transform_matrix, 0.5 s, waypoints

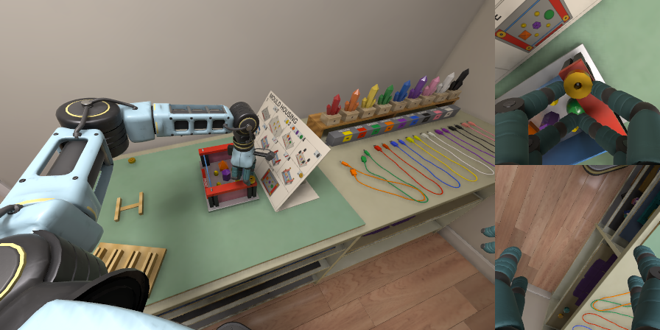R 431 -339 274, 0 0 -100, 24 97 0, 112, tips 19 -66 131, 19 66 131, -19 66 131, -19 -66 131. L 505 240 115, 0 0 -100, -98 -19 1, 21, tips 19 19 131, 19 -18 131, -19 -5 127, -19 6 127. Base. Head 27 45. Camera 125 37 603, 63 32 -71, 45 -89 0
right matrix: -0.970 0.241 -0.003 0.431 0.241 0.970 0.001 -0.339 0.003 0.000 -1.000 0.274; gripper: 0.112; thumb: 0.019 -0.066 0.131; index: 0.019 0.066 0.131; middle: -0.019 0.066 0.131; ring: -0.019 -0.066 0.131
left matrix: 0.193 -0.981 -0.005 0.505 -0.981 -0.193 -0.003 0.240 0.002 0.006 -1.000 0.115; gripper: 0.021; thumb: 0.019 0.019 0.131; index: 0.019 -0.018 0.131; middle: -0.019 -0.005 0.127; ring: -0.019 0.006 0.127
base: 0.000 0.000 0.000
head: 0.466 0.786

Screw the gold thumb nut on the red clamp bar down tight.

right matrix: -0.970 0.241 -0.004 0.432 0.241 0.970 0.002 -0.340 0.004 0.001 -1.000 0.274
left matrix: 0.191 -0.982 -0.004 0.506 -0.982 -0.191 -0.005 0.238 0.004 0.005 -1.000 0.115; gripper: 0.042; thumb: 0.018 0.029 0.131; index: 0.019 -0.029 0.131; middle: -0.019 -0.025 0.130; ring: -0.019 0.025 0.130
